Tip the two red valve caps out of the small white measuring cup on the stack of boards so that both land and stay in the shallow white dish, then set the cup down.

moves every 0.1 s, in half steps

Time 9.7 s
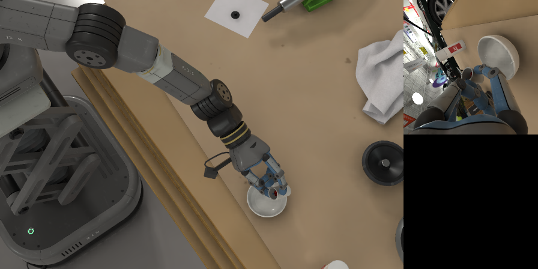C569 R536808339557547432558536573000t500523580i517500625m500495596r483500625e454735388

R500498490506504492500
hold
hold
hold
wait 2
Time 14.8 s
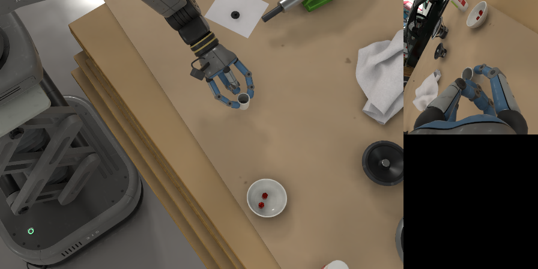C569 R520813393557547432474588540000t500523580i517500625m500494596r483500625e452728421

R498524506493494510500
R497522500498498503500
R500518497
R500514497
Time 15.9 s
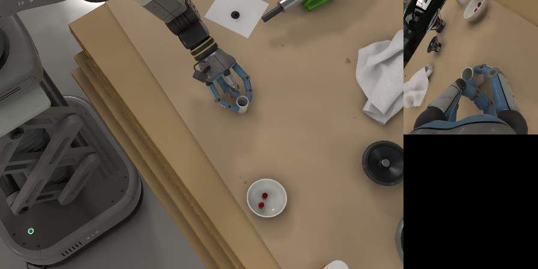C569 R520819393557547432470588536000t500523580i517500625m500495596r483500625e452735421

R500498497
hold
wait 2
Ri510500500m500491487r489500500
Ri509500499r491500499
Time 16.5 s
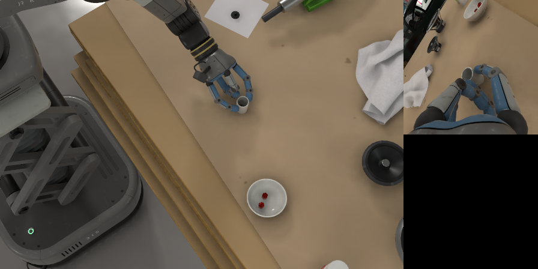C569 R520819393557547432470588536000t500523580i519500624m500494596r480500624e452735421

Ri509500499r491500499
Ri510500499r489500499
Ri512500500r489500500
Ri509500500r492500500
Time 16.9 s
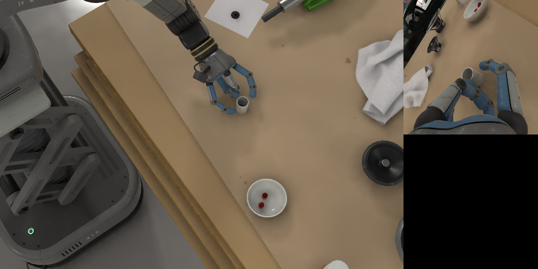C569 R520819393557547432470588536000t500523580i531500623m500494596r468500624e452735421

hold
hold
hold
R495492504
R489486512
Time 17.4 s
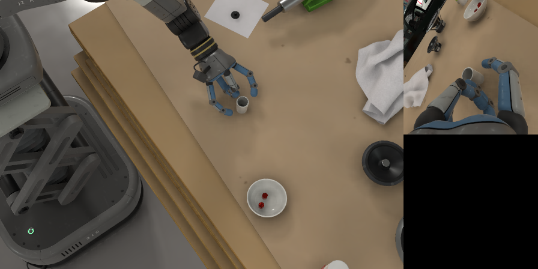C569 R520819394557547432470588536000t500523580i535500623m500494596r465500624e452734422

R480474520
R474464526
R472452532
R468444534
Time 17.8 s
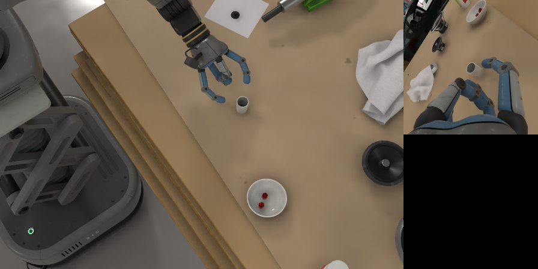C569 R515812399557547433470588536000t500523580i535500623m500494596r465500624e450725426

R469442532
R473444530m500492487
R479456522
R486470512
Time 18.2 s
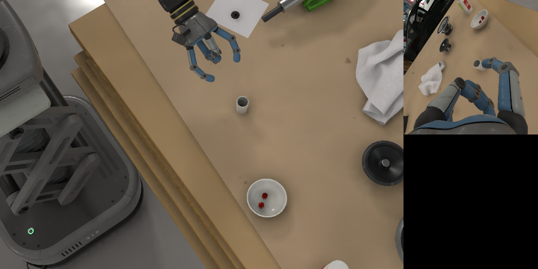C569 R510800406557547433470588536000t500523579i535500623m500494595r465500624e446714430

R492484504m500492488
hold
hold
hold
hold
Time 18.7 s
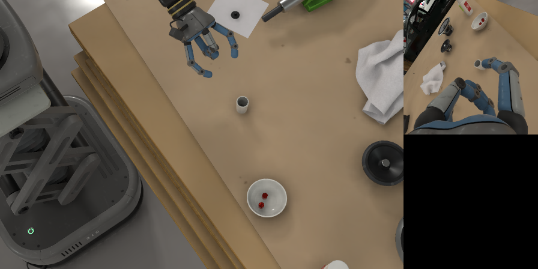C569 R509799407557547432470588536000t500523580i535500623m500494595r465500624e445712430

R496486502t500492519i491500499m500503509r509500499
R494474505t500466537i503500499m500537526r497500499
R492470507t500438543i516500500m500552527r484500500
R494472505t500427535i530500500m500559517r470500500
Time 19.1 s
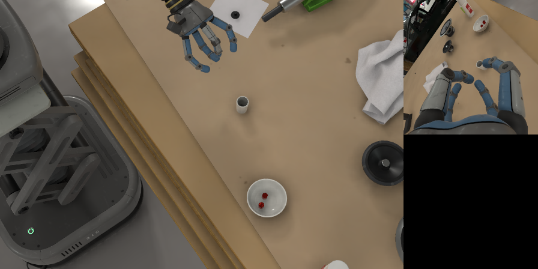C569 R508794408557547432470588536031t500484619i541500623m500528622r460500624e444709431

R495482504t500443514i536500500m500550505r463500499
R497492500t500458501i527500499m500536499r473500499
Rm500520498
Rt500485498
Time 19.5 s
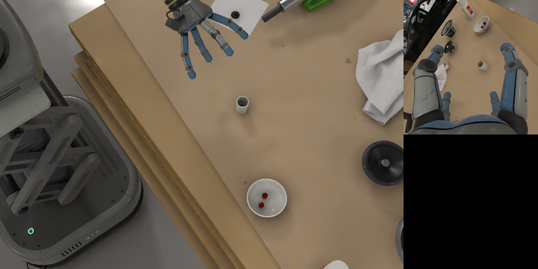C569 R507792409557547432470588536126t500431624i572500623m500571623r428500623e443707431

hold
hold
hold
hold
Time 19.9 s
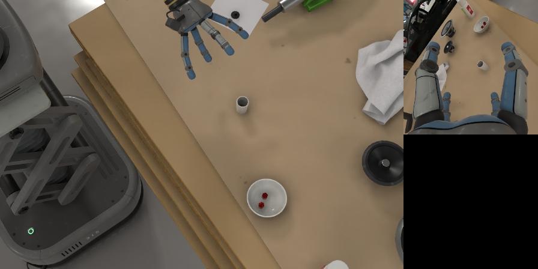C569 R507792409557547432470588536126t500427623i573500623m500573623r427500623e443707431

hold
hold
hold
hold
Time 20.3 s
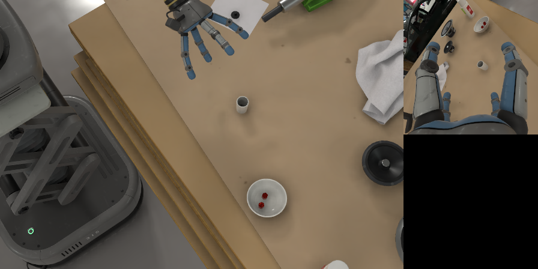C569 R508792409557547432470588536126t500427623i573500623m500573623r427500623e443707431

hold
hold
hold
hold
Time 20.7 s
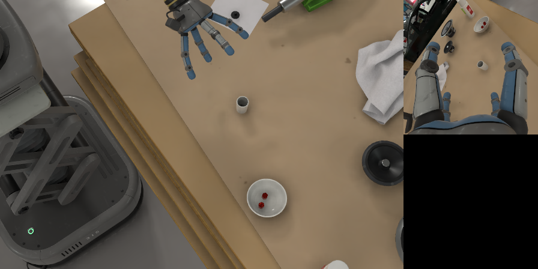C569 R508792409557547432470588536126t500427623i573500623m500573623r427500623e443707431

done
